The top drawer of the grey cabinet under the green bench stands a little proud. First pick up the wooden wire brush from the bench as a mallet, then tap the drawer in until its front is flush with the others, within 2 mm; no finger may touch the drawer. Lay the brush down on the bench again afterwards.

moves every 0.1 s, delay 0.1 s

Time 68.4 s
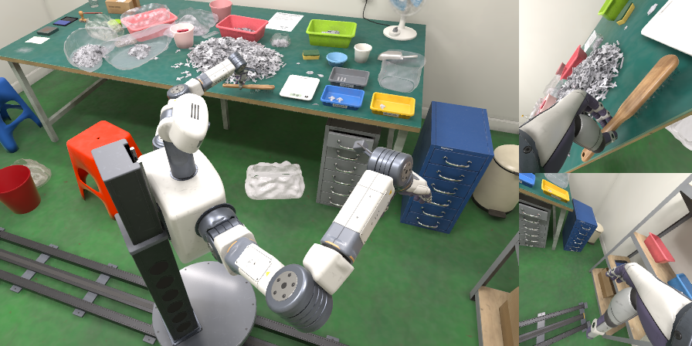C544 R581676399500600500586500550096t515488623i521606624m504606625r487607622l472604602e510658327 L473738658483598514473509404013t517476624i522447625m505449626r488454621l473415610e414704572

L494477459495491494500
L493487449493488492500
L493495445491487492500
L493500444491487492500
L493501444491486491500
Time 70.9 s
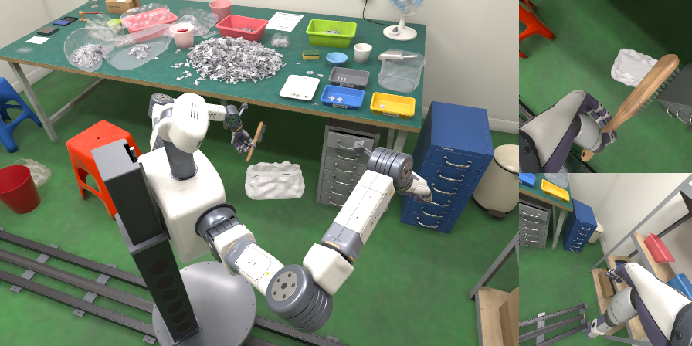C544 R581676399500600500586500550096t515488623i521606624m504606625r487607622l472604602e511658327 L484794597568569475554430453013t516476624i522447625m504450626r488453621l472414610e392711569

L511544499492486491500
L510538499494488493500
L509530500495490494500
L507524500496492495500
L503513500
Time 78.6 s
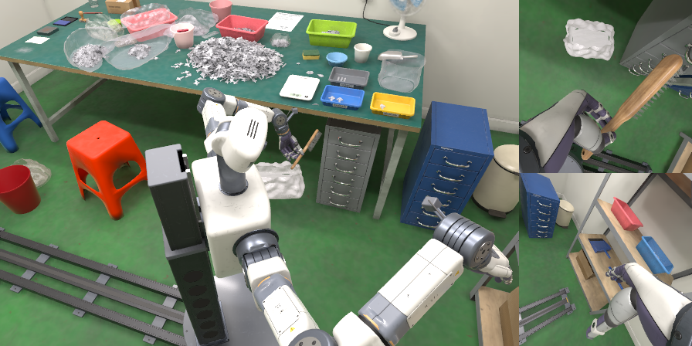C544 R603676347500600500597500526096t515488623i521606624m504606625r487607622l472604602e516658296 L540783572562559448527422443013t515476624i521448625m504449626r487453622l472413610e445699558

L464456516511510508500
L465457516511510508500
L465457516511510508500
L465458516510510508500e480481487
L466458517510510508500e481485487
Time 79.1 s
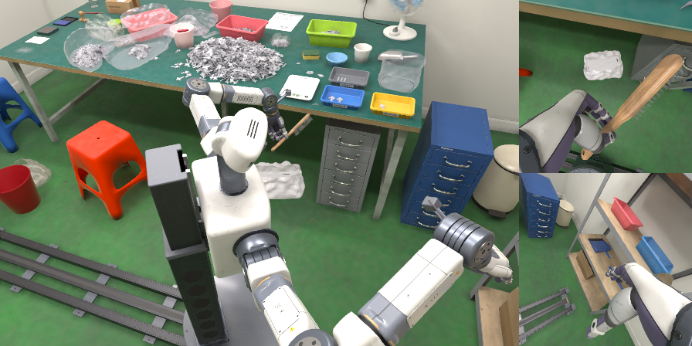C544 R603676347500600500597500526096t515488623i521606624m504606625r487607622l472604602e516658296 L522762581545576453525439425013t515476624i520448625m505449626r487453622l472413610e433686553

L465459521511510509500
L465462524512510509500m501520486r501502499
L466465528512511509500
L467467531512511509500
L468471536512511509500
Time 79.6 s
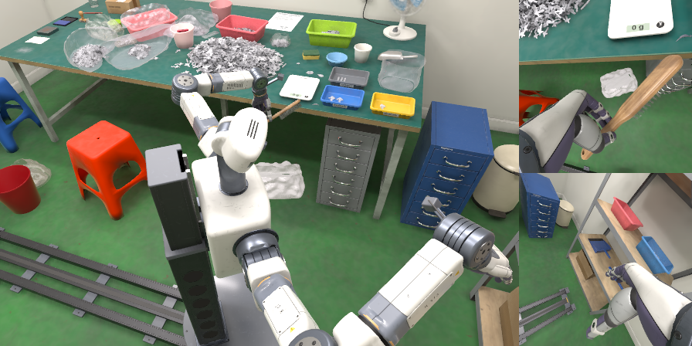C544 R603676347500600500597500526096t515488623i521606624m504606625r487607622l472604602e516658296 L504743593525589463518458411013t515477624i520448625m504449626r488453622l472413610e425678547

L469475539512510509500
L472480543512510508500
L474484546511510508500
L476489549511510508500
L478493551511510508500
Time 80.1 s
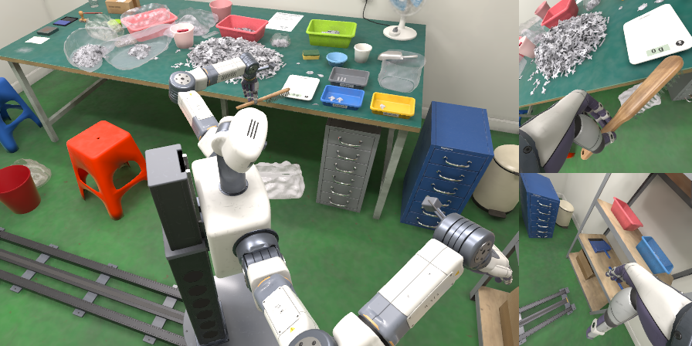C544 R603676347500600500597500526096t515488623i521606624m504606625r487607622l472604602e516658296 L490732614506598479506478403013t515477624i520448625m504449626r488453622l472413610e424675546

L480497552511509508500
L481498553511508507500
L482500553511508507500
L483501553510509507500
L486507548509508506500
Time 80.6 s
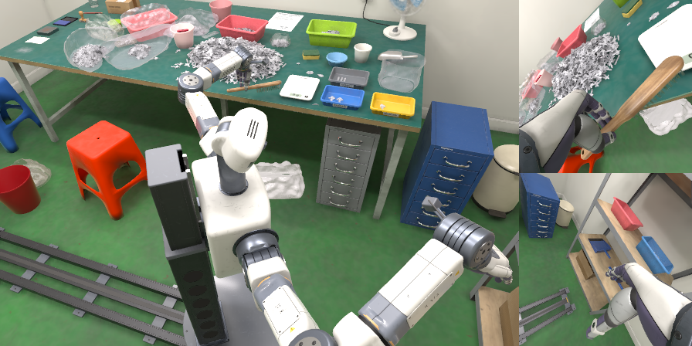C544 R603676347500600500597500526096t515488623i521606624m504606625r487607622l472604602e516658296 L479730640491600497492496400013t515477624i520448625m504449626r488452622l472413610e431681551

L488514542508506505500
L492522531506504503500t501456480r500501500
L497526521504503502500
L500526512
L501522507
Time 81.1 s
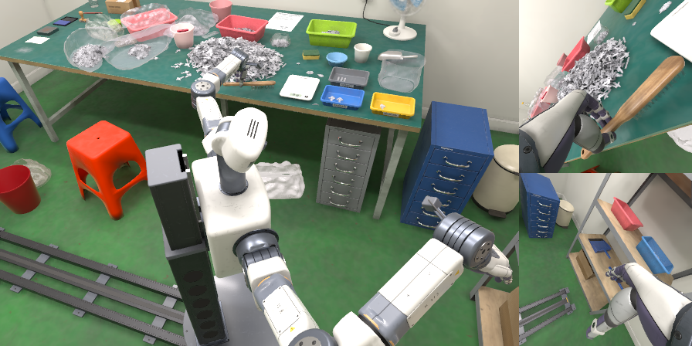C544 R603676347500600500597500526096t515488623i521606624m504606625r487607622l472604602e516658296 L474738659484598508483506402013t515477624i520448625m504449626r488452622l472413610e441692557

L501515503501500500500
L501509501
L501504500
hold
hold
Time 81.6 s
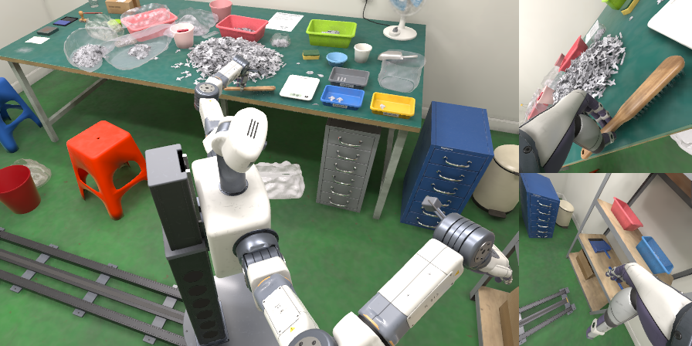C544 R603676347500600500597500526096t515488623i521606624m504606625r487607622l472604602e516658296 L475745661483598510482507402013t515477624i520448625m504449626r488452622l472413610e443694558

hold
Lt499476493i499513494m501511493l500499500
Lt500501500i500501500m500501500r500501500l500499500
Lt500502500i500498500m499498500r500498500l500498499
L500500500t500503499i501495500m499496500r500495500l500496499
Lt500506499i500486500m499483499r499484500l500493497
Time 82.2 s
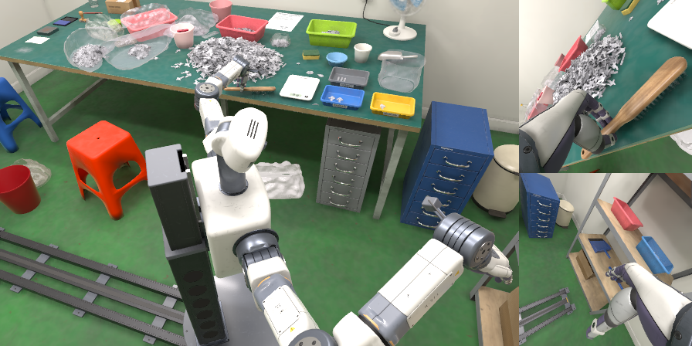C544 R603676347500600500597500526096t515488623i521606624m504606625r487607622l472604602e516658296 L475745661484598510482507402018t515480624i520447625m504448626r488452622l472413610e443694558

Lt500511499i500480499m500481499r499470499l499487495
Lt500506500i500483500m499486499r500477500l500489496
Lt500498501m500490500r500492499l500494497
Lt500493501r501498500l501501500
Ll500504502
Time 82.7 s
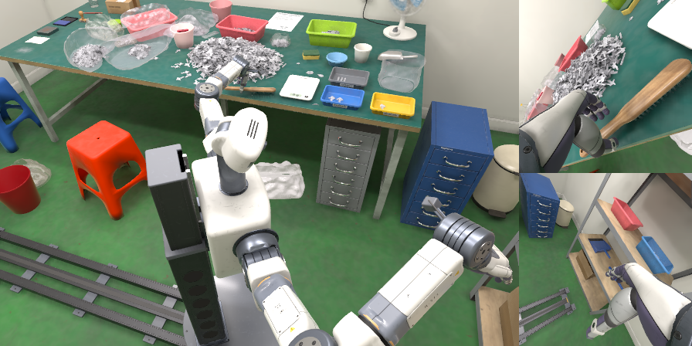C544 R603676347500600500597500526096t515488623i521606624m504606625r487607622l472604602e516658296 L475745661484598510482507402044t515486624i521426625m504428625r487427621l472401605e443694558

L500497500m500499500r500498500l500506503
L500491500t500498500l500507503
L500483499l501509502
L500476499l500508501
L499470495l500509500
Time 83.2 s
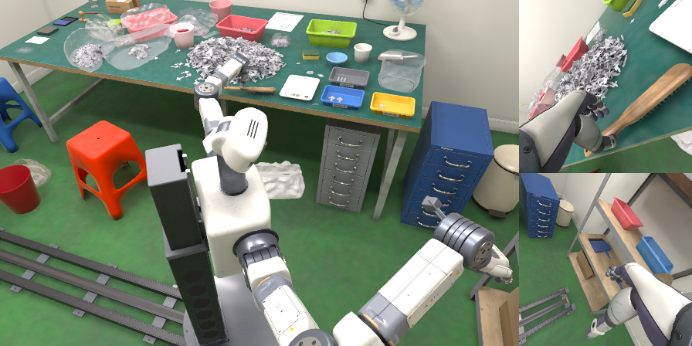C544 R603676347500600500597500526096t515488623i521606624m504606625r487607622l472604602e516658296 L475741661484598510482507402040t515481625i521426625m504425625r487425621l473412609e443694558

L496465488l500509500
L492465477
L488470466l500504500
L485479457
L484486453
